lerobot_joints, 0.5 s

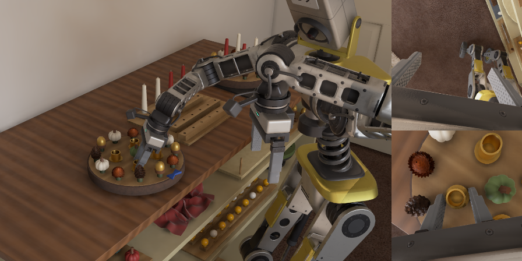R joints 56 35 -70 101 -138 81 60, 514 -140 63, 42 0 -91, 0 -100 0, 39. L joints 7 115 19 119 125 -99 35, 296 341 356, 0 0 -100, 0 -100 0, 110. Torso joints 423. Base. Camera 608 1184 914, -17 -86 -49, -98 18 3
{"right_j1.pos": 56.1, "right_j2.pos": 35.5, "right_j3.pos": -69.8, "right_j4.pos": 100.7, "right_j5.pos": -138.3, "right_j6.pos": 81.1, "right_j7.pos": 60.1, "right_grip.pos": 36, "left_j1.pos": 6.6, "left_j2.pos": 115.1, "left_j3.pos": 19.3, "left_j4.pos": 119.1, "left_j5.pos": 124.9, "left_j6.pos": -98.5, "left_j7.pos": 34.7, "left_grip.pos": 100, "t1.pos": 423.0, "forward.pos": 0.0, "left.pos": 0.0, "turn_left.pos": 0.0}

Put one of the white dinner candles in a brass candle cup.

{"right_j1.pos": 60.9, "right_j2.pos": 39.4, "right_j3.pos": -68.0, "right_j4.pos": 105.3, "right_j5.pos": -132.3, "right_j6.pos": 85.1, "right_j7.pos": 59.3, "right_grip.pos": 36, "left_j1.pos": 6.5, "left_j2.pos": 115.3, "left_j3.pos": 19.5, "left_j4.pos": 119.1, "left_j5.pos": 125.1, "left_j6.pos": -98.5, "left_j7.pos": 34.7, "left_grip.pos": 100, "t1.pos": 422.3, "forward.pos": 0.0, "left.pos": 0.0, "turn_left.pos": 0.0}
